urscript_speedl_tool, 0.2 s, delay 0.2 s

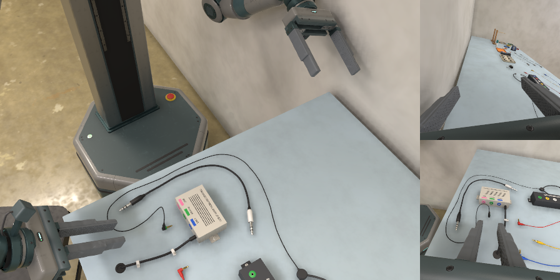R -183 736 315, 69 61 40, 50 0 -87, 30. L 297 653 689, 33 25 -91, -84 -36 -41, 128. Camera 832, 1 80 59, 100 -1 0

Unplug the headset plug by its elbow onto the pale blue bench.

speedl(in_tool([-0.004, 0.003, 0.001, 0.00, 0.00, 0.00]), a=5) # right
rq_move(195) # right
speedl(in_tool([0.000, 0.000, 0.000, 0.00, 0.00, 0.00]), a=5) # left
rq_move(0) # left
